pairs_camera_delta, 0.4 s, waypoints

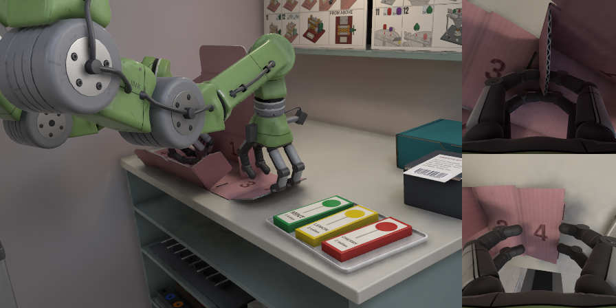R 77 57 1040, 3 91 41, 57 32 -75, 52, tips 18 -31 131, 18 37 132, -18 37 132, -18 -31 131. L -86 18 1305, 35 79 51, 85 -4 -53, 0, tips 19 9 131, 18 -5 132, -18 -3 127, -18 7 127. Base. Camera 1273, -12 -95 -29

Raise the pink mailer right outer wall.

R: position x=-19 y=-33 z=+13 rotation rx=+0.1 ry=-0.3 rz=+0.2 grip=-14 thumb thumb_x=+0 thumb_y=+0 thumb_z=+0 index index_x=+0 index_y=-15 index_z=-4 middle middle_x=+0 middle_y=-15 middle_z=-4 ring ring_x=+0 ring_y=-1 ring_z=+0 | L: position x=+0 y=+17 z=-1 rotation rx=+0.1 ry=+0.5 rz=-0.8 thumb thumb_x=+0 thumb_y=-13 thumb_z=-9 index index_x=+0 index_y=+20 index_z=-16 middle middle_x=+0 middle_y=+17 middle_z=-10 ring ring_x=+0 ring_y=-19 ring_z=-11 | base forward=+0 left=+0 turn_left=+0.0
